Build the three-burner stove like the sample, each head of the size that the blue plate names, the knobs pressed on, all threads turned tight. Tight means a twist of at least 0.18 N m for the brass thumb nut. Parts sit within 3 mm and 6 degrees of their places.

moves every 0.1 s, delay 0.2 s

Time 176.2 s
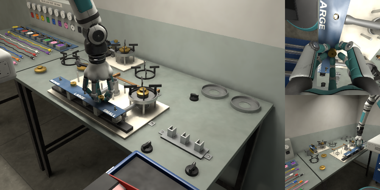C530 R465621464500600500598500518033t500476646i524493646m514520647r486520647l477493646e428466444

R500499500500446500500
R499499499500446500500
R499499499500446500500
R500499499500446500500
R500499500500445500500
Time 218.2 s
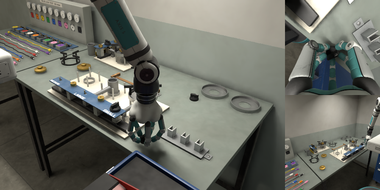C530 R507631419500600500568500426035t500474646i525492646m515521646r485521646l476492646e452485417

R460465537500498500500
R457471540
R456476541500498501500
R455479542501498501500
R455481543501498500500
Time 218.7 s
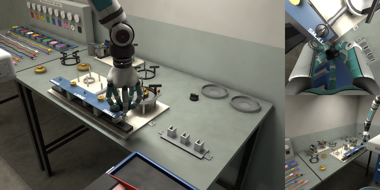C530 R488611438501600500570499428035t500474646i525492646m515521646r485521646l476492646e434465426

R454482543500498500500
R454484543500497501500
R454486543
R456491542501499501500
R459497539501499501500
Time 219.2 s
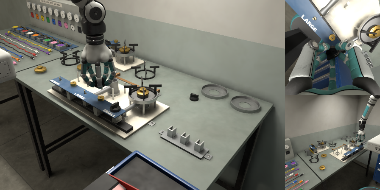C530 R466603459501600499572499431035t500474646i525492646m515521646r485521646l476492646e415455435

R470505529
R481511518i495501498l505501498
R491512508
R497510503501500500500
R499506500
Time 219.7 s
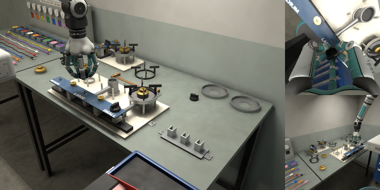C530 R447604477500600499573500432035t500474646i525492646m515521646r485521646l476492646e407453442

hold
hold
hold
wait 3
R500506498
R501514498
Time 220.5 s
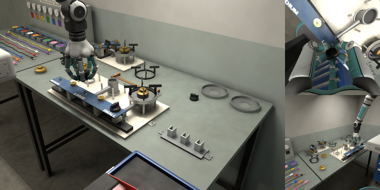C530 R447606477500600500573500432035t500474646i524492646m515521646r485521646l476492646e409455444

R501519498
R501519499
R499518499
R499515499
R500510498
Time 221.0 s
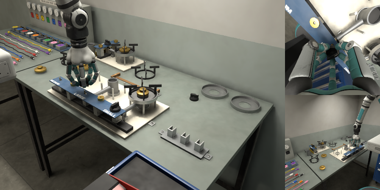C530 R447613477500600500573500432035t500474646i524492646m515521646r485521646l476492646e414459449

R500505498
R500503499
R500502499
R500502499
R500502499t500504498i496501499
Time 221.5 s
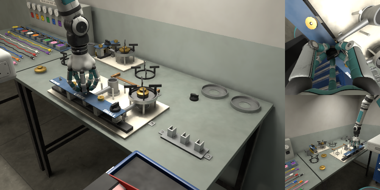C530 R447619477500600500573500432035t500474646i524492646m515521646r485521646l476492646e418462452

hold
hold
R499502499
hold
R499500499
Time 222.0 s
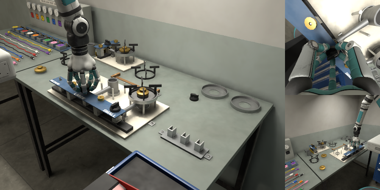C530 R447619477500600500573500432035t500474646i525492646m515521646r485521646l476492646e418462452

R500491498
R500481498
R500474499
R499474499
R499479499
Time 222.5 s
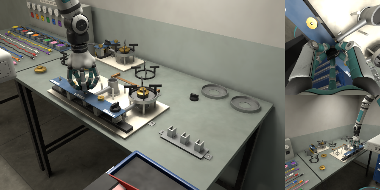C530 R447615477500600500573500432035t500474646i525492646m515521646r485521646l476492646e415460450

R500485499
R500492499
hold
hold
hold
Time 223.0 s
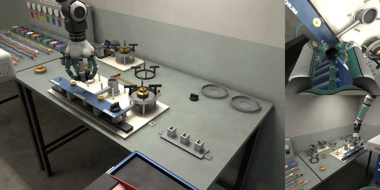C530 R447606477500600500573500432035t500474646i525492646m515521646r485521646l476492646e409455444

hold
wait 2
R500506499
R500514499499500500500
R499519499
R499520499
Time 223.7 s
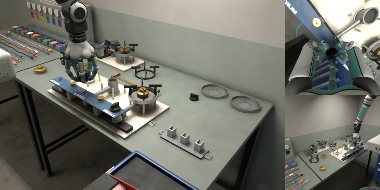C530 R447608477500600500573500432035t500474646i525492646m515521646r485521646l476492646e410455445

R499518499500501500500
R500515499
R500510499i495501498m497496498r503497499l505500499
R500505499
R500502499
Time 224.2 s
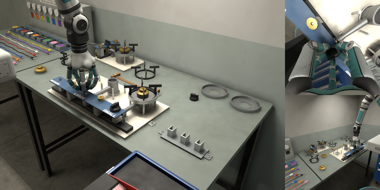C530 R447618477500600499573499431035t500474646i525492646m515521646r485521646l476492646e416461451

R500502499
R500502499
R499503498
hold
hold
hold
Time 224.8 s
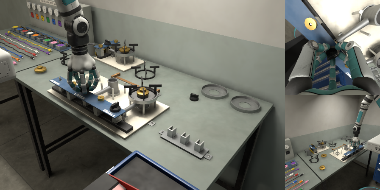C530 R447619477500600499573499431035t500474646i524492646m515521646r485521646l476492646e418462452

R500492499
R500482499
R499474498
R499473498
R500478499t500503499m498496498r503496498l505501498
R500485499
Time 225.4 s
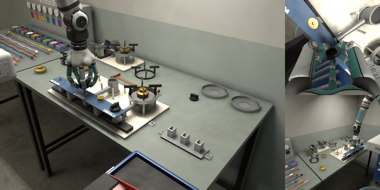C530 R447613477500600499573499431035t500474646i524492646m515521646r485521646l476492647e413458449

R500492499
hold
hold
hold
hold
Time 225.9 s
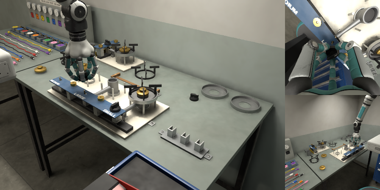C530 R447606477500600499573499431035t500474646i524492646m515521646r485521646l476492647e409455445

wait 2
R499507499
R499514498
R500518498
R500519499500499500500
R499518499
R499516499
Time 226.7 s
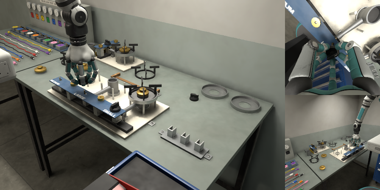C530 R447611477500600499573499431035t500474646i524492646m515521646r485521646l476492647e413457448

R500510499
R500505499r502495498
R500502499
R500502499
R500502499
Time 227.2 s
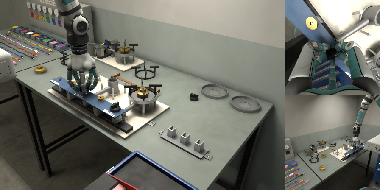C530 R447618477500600499573499432035t500474646i524492646m515521646r485521646l476492647e417462452

R500502499l506501497
hold
R500500499
hold
hold
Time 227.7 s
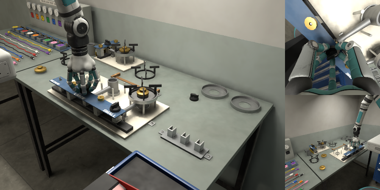C530 R447620477500600499573499432035t500474646i524492646m515520646r485520646l476491646e418463453

R500504498t500505498i494502498m496496498r504495497l507502497
R501508498499500501500t500508497i490503496m494493496r506492495l511503495
R501509499m494492496r506491495l512504495
R501509499500500500500
R500511499
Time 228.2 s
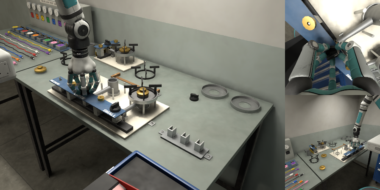C530 R447622477499600498573499432034t500474646i524492646m515520645r485520646l476492646e420464454

R500513499i490504496m494492496r507491496l511504495
R500513499
R500512498
R500507498
R500501498
